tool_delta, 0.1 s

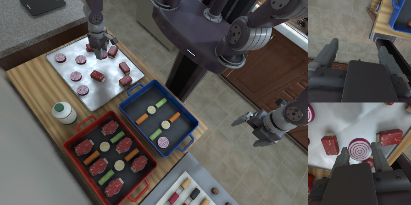R -168 675 575, 0 100 0, 29 0 96, 52. L 438 543 149, 0 100 0, -69 0 72, 94. Base. Camera 774, 14 90 42, 99 -15 0

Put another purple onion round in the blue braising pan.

R452480493500499500497 L500499500500500500500 B500500500
